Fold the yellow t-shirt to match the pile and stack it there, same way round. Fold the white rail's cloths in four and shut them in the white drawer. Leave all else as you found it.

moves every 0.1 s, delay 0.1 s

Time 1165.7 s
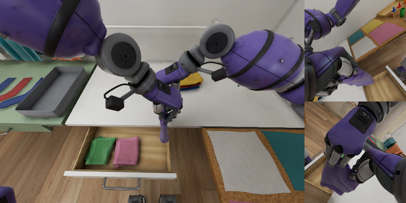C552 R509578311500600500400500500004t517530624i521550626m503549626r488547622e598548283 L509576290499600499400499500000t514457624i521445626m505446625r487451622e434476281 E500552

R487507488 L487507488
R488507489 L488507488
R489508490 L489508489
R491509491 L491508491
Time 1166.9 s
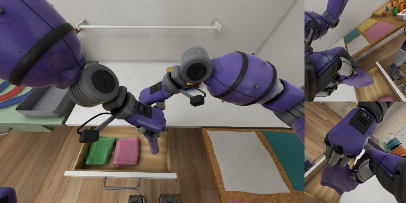C552 R499586302500600500400500500004t517530624i521550626m503549626r488547622e593553284 L499585282499600499400499500000t514457624i521445626m505446625r487451622e430478282 E500552

hold
hold
hold
hold
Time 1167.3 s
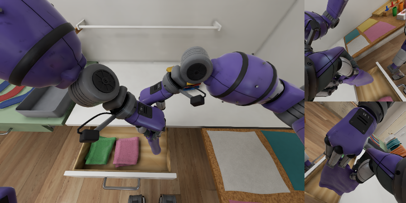C552 R499586302500600500400500500004t517530624i521550626m503549626r488547622e593553284 L499585282499600499400499500000t514457624i521445626m505446625r487451622e430478282 E500552

hold
hold
hold
hold
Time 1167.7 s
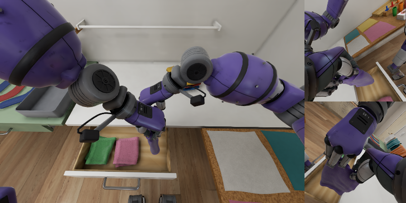C552 R499586302500600500400500500004t517530624i521550626m503549626r488547622e593553284 L499585282499600499400499500000t514457624i521445626m505446625r487451622e430478282 E500552

hold
hold
R499504499 L499503499
R498509499 L497508498e494511506
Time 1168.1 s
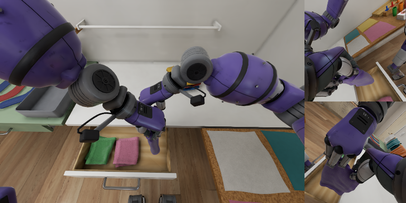C552 R499587302500600500400500500004t517530624i521550626m503549626r488547622e593554284 L499585282499600499400499500000t514457624i521445626m505446625r487451622e430479282 E500552

R497512498 L496511498e490515508
R495513498 L494512497e490516508
R494514498 L493513497e489516507
R493515497 L493514496e487518507
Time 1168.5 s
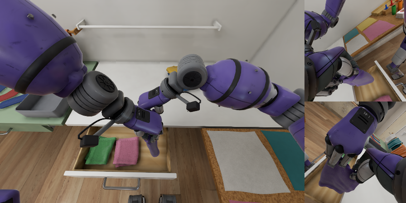C552 R497592301500600500400500500004t517530624i521550626m503549626r488547622e592557284 L497590281499600499400499500000t514457624i521445626m505446625r487451622e425485286 E500552

R493516497 L492515496e484522507
R491514498 L491513496e482521505
R489514498 L489513497e480522502
R489514497 L488513497e479522500
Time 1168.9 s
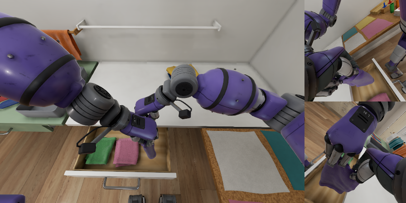C552 R493599300500600500400500500004t517530624i521550626m503549626r488547622e589560284 L493597280499600499400499500000t514457624i521445626m505446625r487451623e418495288 E500552

R488513497 L487513497e476524497
R487510499 L487510498e476521494
R488512498 L487510497e479520494
R488507499 L488506498e480514491
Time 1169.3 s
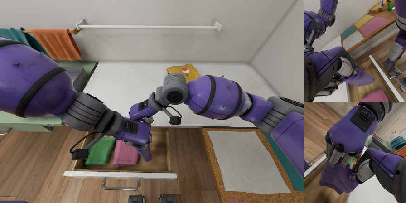C552 R488603298500600500400500500004t517530624i521550626m503549626r488547622e584564285 L488601278500600499400500500000t514457624i521445626m505446625r487451623e408503286 E500552

R489507499 L489506498e484512492
R492507499 L491506498e487512493
R496503500 L495502499e491505495
Le498502498
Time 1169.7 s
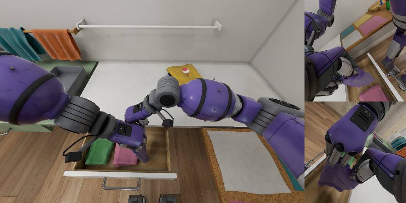C552 R484606298500600500400500500004t517530624i521550626m503549626r488547622e581565286 L484603278500600499400500500000t514457624i521445626m505446625r487451623e403508283 E500552

L500501500
hold
hold
hold
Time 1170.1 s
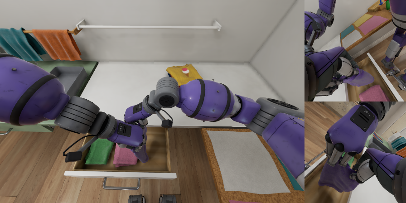C552 R484606298500600500400500500004t517530624i521550626m503549626r488547622e581565286 L484603278499600499400499500000t514457624i521445626m505446625r487451623e403508283 E500552

hold
hold
hold
hold
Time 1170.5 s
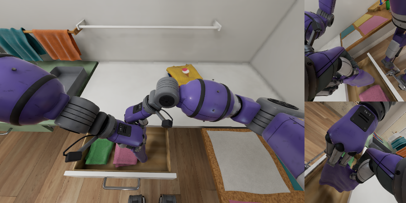C552 R484606298500600500400500500004t517530624i521550626m503549626r488547622e581565286 L484603278499600499400499500000t514457624i521445626m505446625r487451623e403508283 E500552

hold
hold
hold
hold
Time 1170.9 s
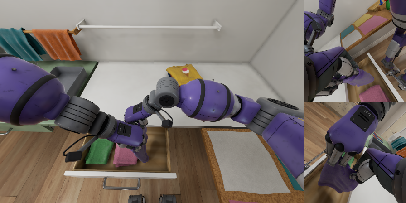C552 R484606298500600500400500500004t517530624i521550626m503549626r488547622e581565286 L484603278499600499400499500000t514457624i521445626m505446625r487451623e403508283 E500552

hold
hold
hold
hold
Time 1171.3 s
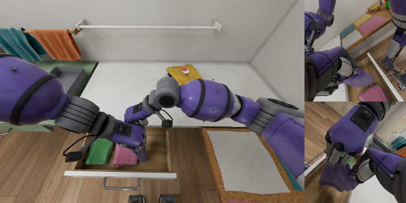C552 R484606298500600500400500500004t517530624i521550626m503549626r488547622e581565286 L484603278499600499400499500000t514457624i521445626m505446625r487451623e403508283 E500552

hold
hold
hold
hold
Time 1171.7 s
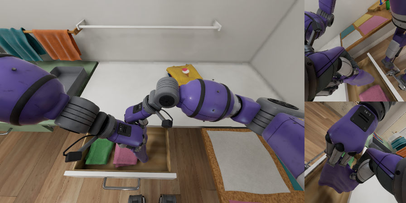C552 R484606298500600500400500500004t517530624i521550626m503549626r488547622e581565286 L484603278499600499400499500000t514457624i521445626m505446625r487451623e403508283 E500552

hold
hold
hold
hold
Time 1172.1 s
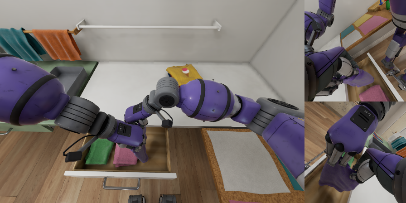C552 R484606298500600500400500500004t517530624i521550626m503549626r488547622e581565286 L484603278499600499400499500000t514457624i521445626m505446625r487451623e403508283 E500552

R496500500 L496499500e494502495
R493499500 L493499500e488505491
R491499500 L491499500e486505489
R491499500 L491499499e487504489
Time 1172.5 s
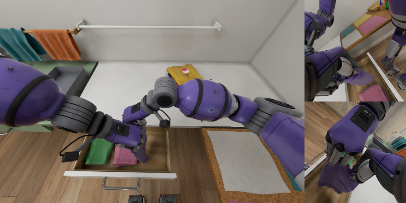C552 R482605298500600500400500500004t517530624i521550626m503549626r488547622e579566287 L482603278500600499400500500000t514457624i521445626m505446625r487451623e399509280 E500552

R493500500e492505500 L492499499e489504490
R495501500e493508498 L494500499e491505492
R497503500 L497503500e495508496
R499506500 L499506500e495512498
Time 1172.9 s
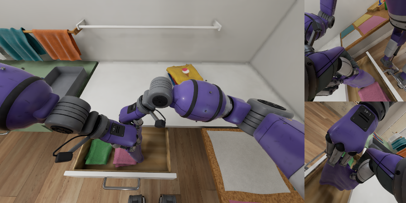C552 R479606298500600500400500500004t517530624i521550626m503549626r488547622e576568287 L479604278500600499400500500000t514457624i521445626m505446625r487451623e395512277 E500552

R501508500 L501507500e495514499
R503508500500500501500 L502507500500500501500e498515501
R506506501 L506505500e502514504
R510506500500500501500 L510506500500500502500e504516508
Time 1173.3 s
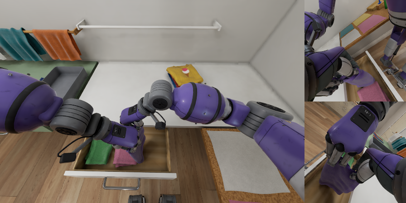C552 R481609298499600500400499500004t517530624i521550626m503549626r488547622e578569285 L481607278498600499400498500000t514457624i521445626m505446625r487451623e395518278 E500552

R513504500500500502500 L513505500e504520508
R514505500 L514504500e506519508
R514505500 L513504499e507518507
R513504500 L512505499e507516507
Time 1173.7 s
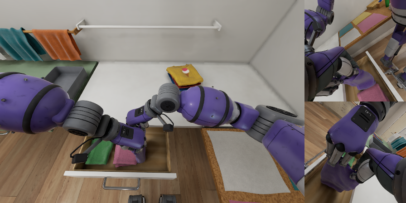C552 R487611298498600500400498500004t517530624i521550626m503549626r488547622e583569282 L486609277497600499400497500000t514457624i521445626m505446625r487451623e397525281 E500552

R512505500500500499500 L512505500e506516506
R512505500500500498500 L512505500501499498500e506514505
R512505500500500497500 L511505500501499497500
R511506500 L511506499500500497500
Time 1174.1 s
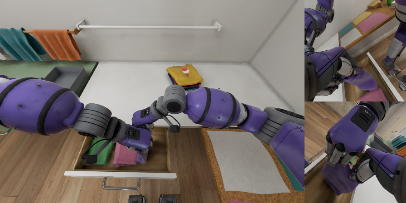C552 R491613298500600500400500500004t517530624i521550626m503549626r488547622e587569280 L491611278499600500400499500000t514457624i521445626m505446625r487451623e400531284 E500552

R510506501500500498500 L510505500500500498500
R510506501500500497500 L509505500500500497500
R508506500500500496500 L508506500500500497500
R506507500500500496500 L507507499500500496500
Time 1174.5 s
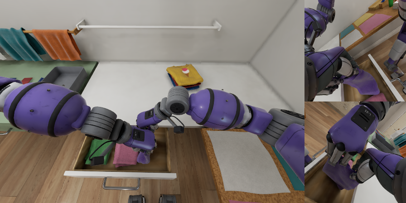C552 R495616298504600500400504500004t517530624i521550626m503549626r488547622e589568279 L495613278503600499400503500000t514457624i521445626m505446625r487451623e402535285 E500552

R505508500500500496500 L505507499500500496500
R505508500500500496500 L504508500500500496500
R504507501500500496500 L504508500500499496500
R504508501500500496500 L503508500500499496500
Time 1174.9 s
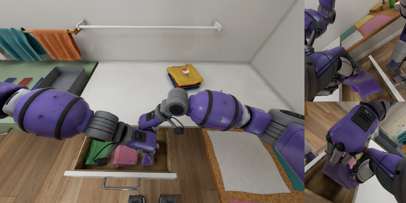C552 R498619298510600500400510500004t517530624i521550626m503549626r488547622e588569279 L497617277508600499400508500000t514457624i521445626m505446625r487451623e401539284 E500552

R503508500500500496500 L502507500500500496500
R503507500500500497500 L502507499500500496500
R502506500500500497500 L502506499500500497500
R502506500500500497500 L501506500501500497500
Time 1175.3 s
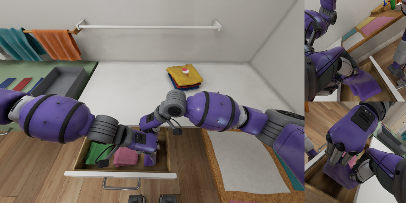C552 R499622298515599500401515500004t517530624i521550625m503549626r488547622e587569279 L498620277514599499401514500000t514457624i521445626m505446625r487451623e401543283 E500552

R501504501
L500501500
hold
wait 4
R500497500500500501500 L500497499500500501500
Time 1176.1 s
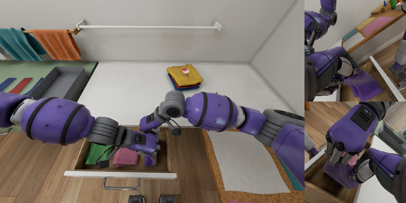C552 R499623298516599500401516500004t517530624i521550625m503549626r488547622e587570279 L498620277515599500401515500000t514457624i521445626m505446625r487451623e400544282 E500552

R499493500 L499493499
R499491500500500502500 L499491500500500502500
R499490500500500502500 L498490500500499503500
R499490500500500503500 L499489500500500503500
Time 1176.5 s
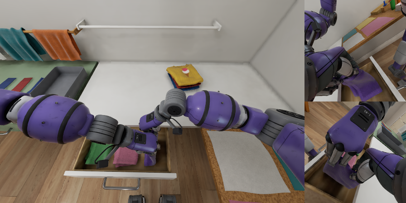C552 R499619298513599500401513500004t517530624i521550625m503549626r488547622e588569279 L498617277512599500401512500000t514457624i521445626m505446625r487451623e401541283 E500552

R498488501500500503500 L498488500500500503500
R497488501500500503500e502494503 L497487501500500503500
R496487501500500503500 L496486501500500503500
R496487501500500503500 L496486500500500503500
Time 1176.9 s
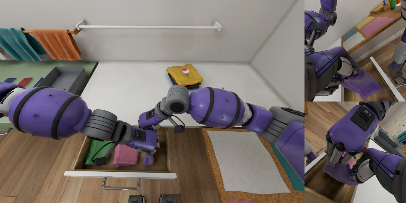C552 R497614298508600500400508500004t517530624i521550626m503549626r488547622e589567280 L496612278508600500400508500000t514457624i521445626m505446625r487451623e401536284 E500552

R495486501500500503500 L496486500500500504500
R495485501500500503500 L495485501
R494484501500500503500 L494484501500500502500e498479499
R492484502500500502500 L493484501500500502500
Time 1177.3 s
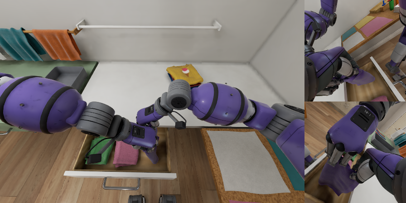C552 R495608298504600500400504500004t517530624i521550626m503549626r488547622e589565281 L494605278504600500400504500000t514457624i521445626m505446625r487451623e400528284 E500552

R491484502500500502500 L493484502499499503500
R491485502500500502500 L491485502
R490487502500500502500 L490487502500500502500
R489490502 L489490502
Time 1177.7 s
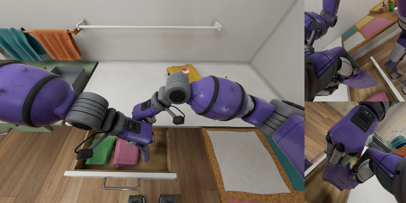C552 R491601299501600500400501499004t517530624i521550626m503549626r488547622e586564284 L490599279501600499400501500000t514457624i521445626m505446625r487451622e398520282 E500552

R488493502500500501500 L488493502500500502500e490495489
R486495502 L487495501500500501500e485503485
R485497502 L486497501e482508482
R485498501 L484498501e483507481
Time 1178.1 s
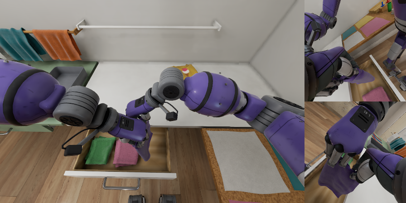C552 R484599300500600500400500499004t517531624i521550626m503549626r488547622e581564287 L484597280500600499400500500000t514457624i521445626m505446625r487451622e393521276 E500552

R485498501 L485498501e485505482
R487500501 L487499501e488505484
R488500501e487508500 L488499501e489506485
R489500501e487511498 L488500501e490506485
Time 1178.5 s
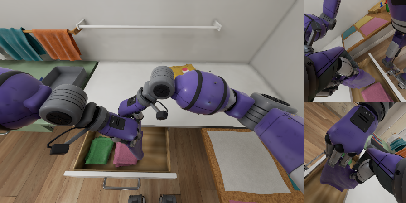C552 R479598300500600500400500499004t517531624i521550626m503549626r488547622e575566289 L479596280500600500400500500000t514457624i521445626m505446625r487451622e387523269 E500552

R490501500e488510499 L489501500e491506487
R491500500e490507500 L491500500
R492501500e491506500 L492500500
hold
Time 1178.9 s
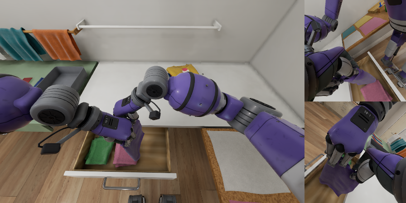C552 R475599300500600500400500499004t517531624i521550626m503549626r488547622e570569289 L475596280500600499400500500000t514457624i521445626m505446625r487451622e384524264 E500552

hold
hold
R500500500
hold
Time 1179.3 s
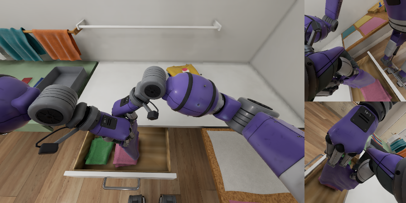C552 R475599300500600500400500499004t517531624i521550626m503549626r488547622e569569288 L475596280499600499400499500000t514457624i521445626m505446625r487451622e383524263 E500552

hold
hold
hold
hold
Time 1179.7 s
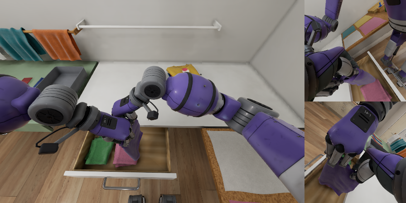C552 R475599300500600500400500499004t517531624i521550626m503549626r488547622e569569289 L475596280499600499400499500000t514457624i521445626m505446625r487451622e383524263 E500552

hold
hold
hold
hold
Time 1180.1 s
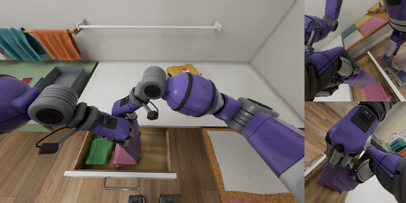C552 R475599300500600500400500499004t517531624i521550626m503549626r488547622e569569289 L475596280500600499400500500000t514457624i521445626m505446625r487451622e383524263 E500552

hold
hold
hold
hold
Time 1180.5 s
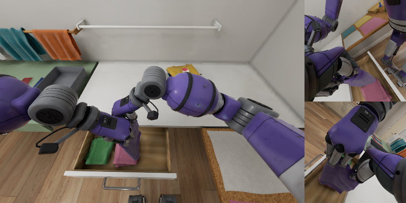C552 R475599300500600500400500499004t517531624i521550626m503549626r488547622e569569289 L475596280500600499400500500000t514457624i521445626m505446625r487451622e383524263 E500552

hold
R500502500 L499502499
R500505500 L499504499
R500507500 L499506499
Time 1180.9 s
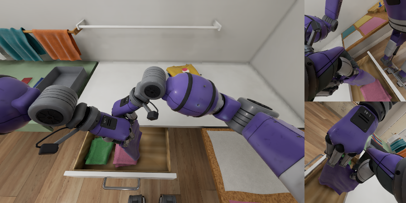C552 R475600300500600500400500499004t517531624i521550626m503549626r488547622e570569288 L474597280500600499400500500000t514457624i521445626m505446625r487451622e383525263 E500552

R500507500 L500507499
R500507500 L500507499
R501507500 L500507499
R502508499 L501508499
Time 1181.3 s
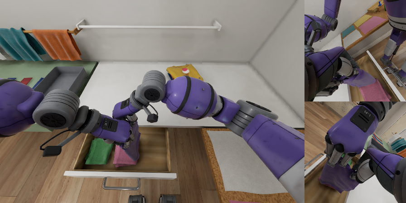C552 R475602300500600500400500499004t517531624i521550626m503549626r488547622e570571287 L474600280499600499400499500000t514457624i521445626m505446625r487451622e384526264 E500552

R503509499500500501500 L503508498500500501500
R505509499 L505508498
R507508499500500502500 L507508499500500502500
R508507499 L507507499
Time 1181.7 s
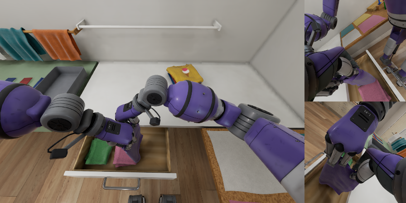C552 R477606299499600500400499499004t517531624i521550626m503549626r488547622e572573285 L476604279498600499400498500000t514457624i521445626m505446625r487451622e386528268 E500552

R509506499 L508506499
R509506499500500501500 L509506499500500501500
R510506500 L510505500
R511506500 L511505500
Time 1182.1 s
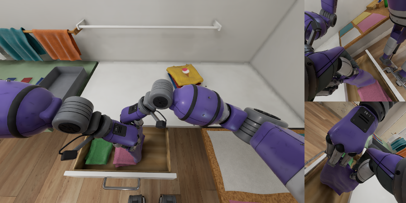C552 R481609299497600500400497499004t517531624i521550626m503550626r488547622e577574282 L480606279496600499400496500000t514457624i521445626m505446625r487451622e390530273 E500552

R511505500 L511505499
R511505500 L510505499
R511506500 L511506500
R511506500 L511506500501500499500
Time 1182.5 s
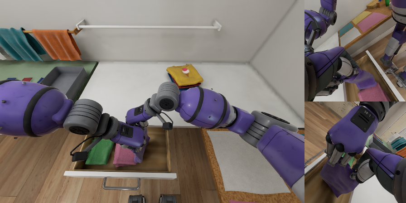C552 R486611299497600500400497499004t517531624i521550626m503550626r488547622e581574280 L485609279496600499400496500000t514457624i521445626m505446625r487451622e394532278 E500552

R511506500500500499500 L511506499
R510506500500500498500 L510505499500500498500
R509506500500500498500 L509506499500499498500e505506505
R510507500500500497500 L509507500500499497500
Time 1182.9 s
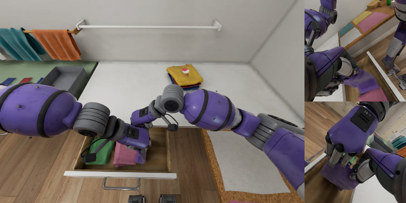C552 R489613299499600500400499499004t517531624i521550626m503549626r488547622e584574278 L489611278499600499400499500000t514457624i521445626m505446625r487451622e397536280 E500552

R510508500500500497500 L508507500500500497500
R508508500500500497500 L507507499500500497500
R507508500500500497500 L507508499500500497500
R507508500500500497500 L506508499500500497500
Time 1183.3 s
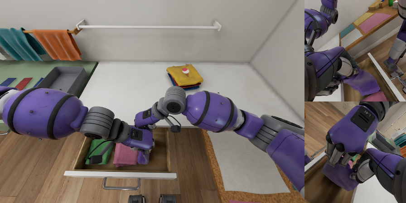C552 R493617299504600500400504499004t517531624i521550626m503549626r488547622e585574277 L493615278503600499400503500000t514457624i521445626m505446625r487451622e398540281 E500552

R507508500500500497500 L505507500500500497500
R505507500500500496500e501497502 L504507499500500496500
R504507500500500496500 L504508499501500496500
R503507500500500496500 L503508500501500496500
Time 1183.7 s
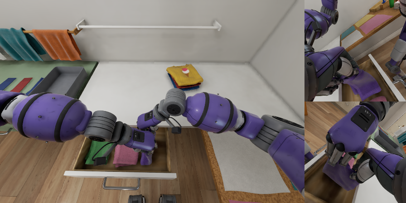C552 R496620298509600500400509499004t517530624i521550626m503549626r488547622e586573277 L495618278508600499400508500000t514457624i521445626m505446625r487451623e399543281 E500552

R504508500500500496500 L503507500500500496500
R503507500501500497500 L502506499500500497500
R503506500500500497500 L501506499500499497500
R502506500500500497500 L501506499500499497500
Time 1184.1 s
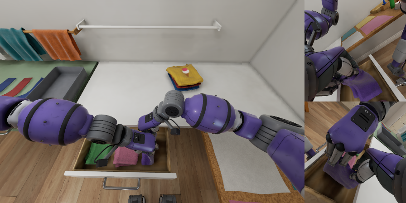C552 R497623298513599500401513499004t517530624i521550626m503549626r488547622e585574277 L496621278513599500401513500000t514457624i521445626m505446625r487451623e398546280 E500552

R501505500 L501505500500500498500
R501503500500500499500 L501503500500500499500
Rt503542480
hold
